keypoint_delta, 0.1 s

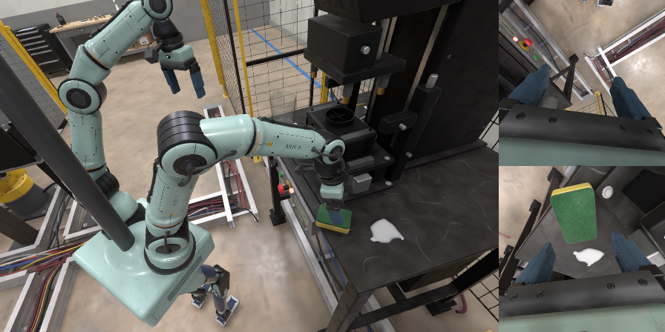R 182 556 384, 26 96 -4, 37 -6 93, 88. L -229 286 656, 0 100 0, -86 0 51, 94. Camera 628, -9 69 72, 99 14 0

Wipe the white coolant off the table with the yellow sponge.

R497510502505498496505500496 L500500500
